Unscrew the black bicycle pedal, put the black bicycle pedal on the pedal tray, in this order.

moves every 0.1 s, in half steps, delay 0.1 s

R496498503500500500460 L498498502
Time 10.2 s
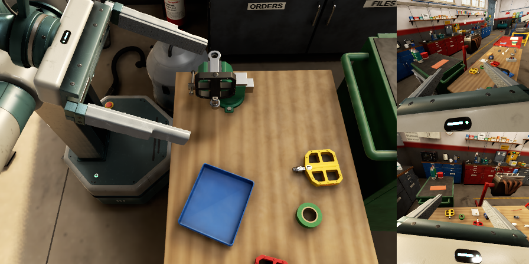C562 R501584313593536488484507402128e402613267 L527607442561524425423496436128e498658543

R504508509498496502460
R514524520497488505460
R529548533494476509460
R537568546492466514460
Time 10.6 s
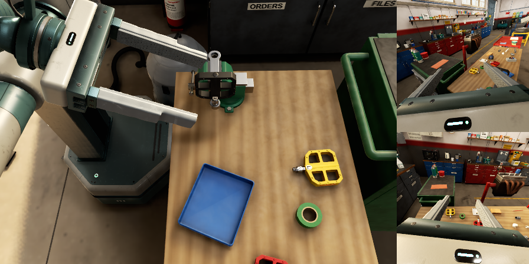C562 R502586314592537491488506401068e403614266 L527607442561524425423496436128e498658543

R541584553493460516469
R538592558493456516500
R530594559494454513500 L496498503
R524594561496452511500
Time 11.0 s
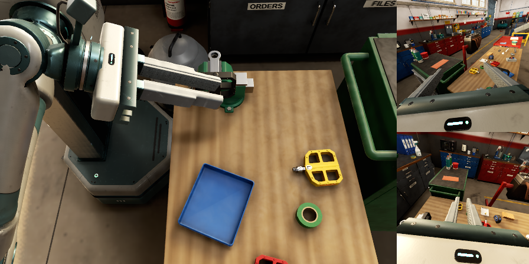C562 R509600323589545510510501401022e413626266 L528607442561524425423496436128e498658543

R516592560497452507500
R507594560499452506500
R499594559501452504500
R491594559504452501500
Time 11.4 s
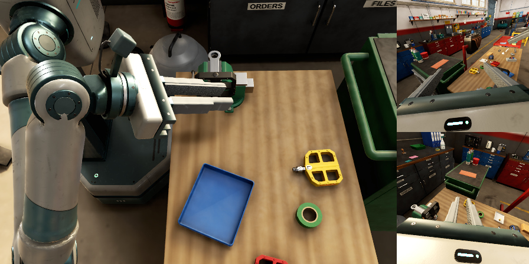C562 R512616332581549533537501407022e428649270 L527607442561524425423496436128e498658543

R483592558507452497500
R476592557511454494500
R470592557514456489500
R466594555517458484500
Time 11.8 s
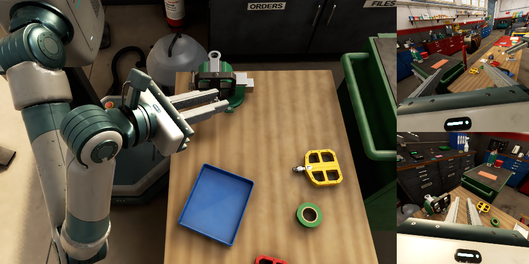C562 R510632342570545556561504421022e433674280 L527607442561524425423496436128e498658543

R462594556521464480500
R460596555526470477500
R462600556527478472500
R468604555531488470500
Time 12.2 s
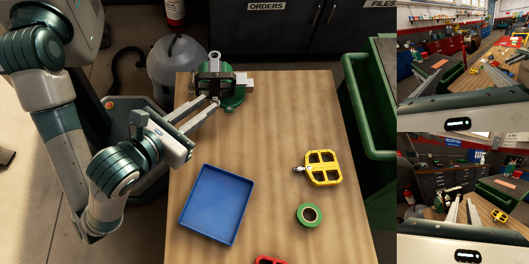C562 R504648350561529574577504436022e429702298 L527607442561524425423496436128e498658543

R475602552527496470500
R484592546523504473500
R491572536517508481500
R497556527511510486500
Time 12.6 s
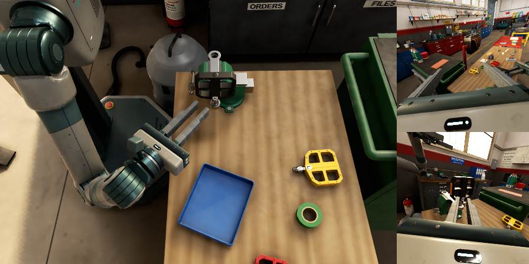C562 R500665359562506578578501438022e415726329 L527607442561524425423496436128e498658543

R499534516
R500518508
hold
hold
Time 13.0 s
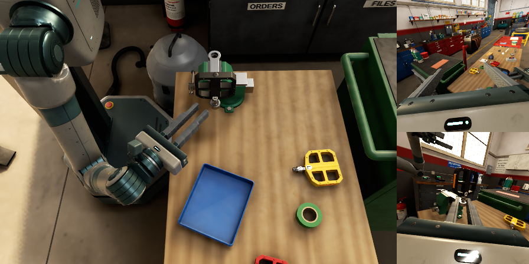C562 R500671361565500576576500435022e409732344 L527607442561524425423496436128e498658543

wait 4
R496498501
hold
hold
hold
R510506508
R521512516e517506527
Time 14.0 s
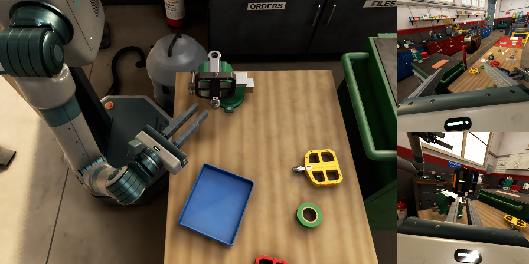C562 R500671361565500576576500435022e409732344 L527607442561524425423496436128e498658543

R530512527e525508534
R533506532e531508533
R531502535e528506527
R529498535e527506523
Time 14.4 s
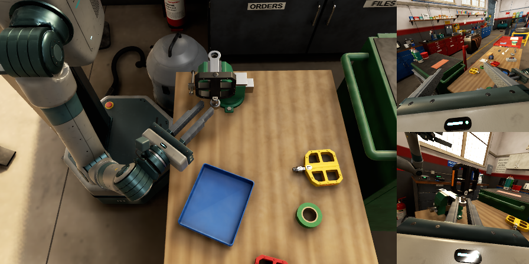C562 R504673365565500576576500435022e412732349 L527607442561524425423496436128e498658543

R524498530500502500500e520504521
R517498523
R506498519
R499498518
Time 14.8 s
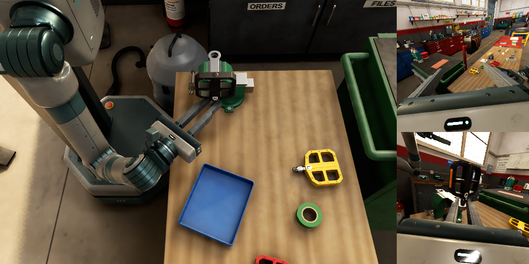C562 R509673370565500576576500435022e416733352 L527607443561524425423496436128e498658543

R505498524
R514498532
R522498541
R525498544
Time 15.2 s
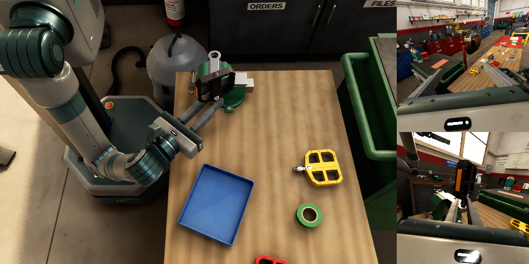C562 R511673373566500575575500434023e416733355 L527607442561524425423496436128e498658543

R527498546
R527496546
R525496546
R524496542
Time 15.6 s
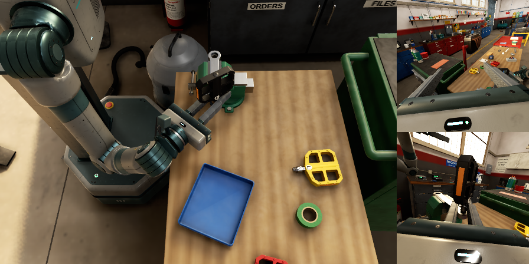C562 R516673379566500575575500434023e421734358 L528607442561524425423496436128e498658543

R523498526e529498523
R520498506
R506498487
R490498471
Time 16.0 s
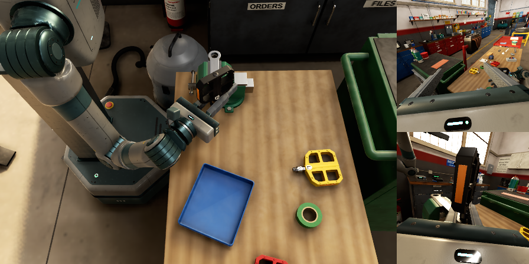C562 R520672384565500576576500435022e425733361 L527607443561524425423496436128e498658543

R474498462
R470498459
R467498457
R467498457
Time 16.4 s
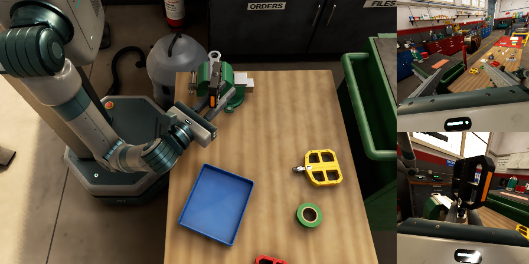C562 R518672379566500576576500434023e423733358 L527607443561524425423496436128e498658543

R467500457
R468500459
R477500468
hold
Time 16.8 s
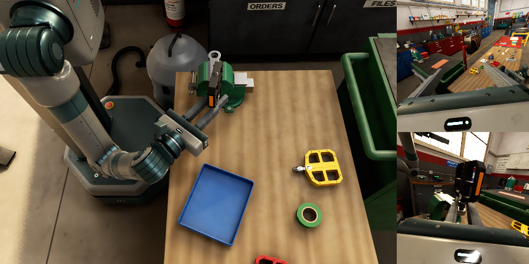C562 R512672373565500576576500435023e419733354 L527607443561524425423496436128e498658543

hold
hold
hold
R492500502
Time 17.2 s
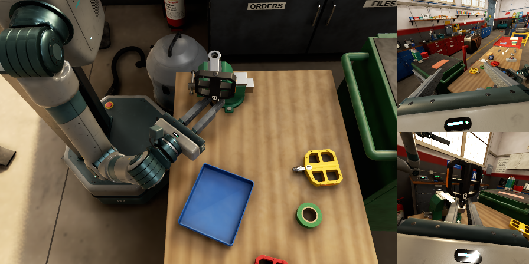C562 R511672371565500576576500435023e417733352 L527607443561524425423496436128e498658543

R485500509
R494500520
R506498529e514502528
R519498537
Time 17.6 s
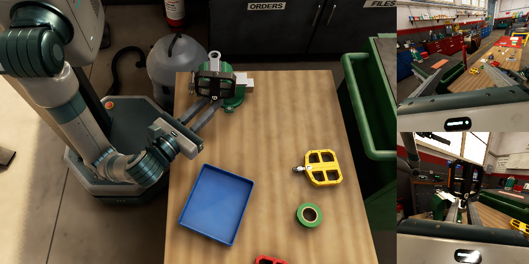C562 R510672372566500575575500434023e416733353 L528607442561524425423496436128e498658543

R525498544
R527496546
R526496542
R523496526
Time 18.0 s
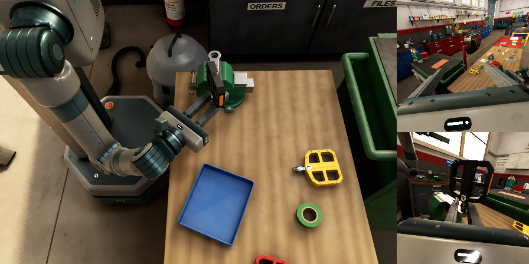C562 R514672377566500575575500434023e420733358 L528607442561524425423496436128e498658543

R520498506
R506498487
R488498472
R475498464
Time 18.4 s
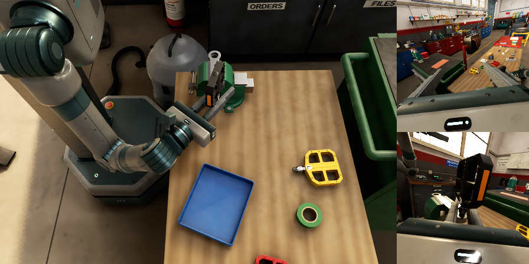C562 R518672380565500576576500435022e423733358 L527607443561524425423496436128e498658543

R470498459
R470500459
R470500461
R475498474
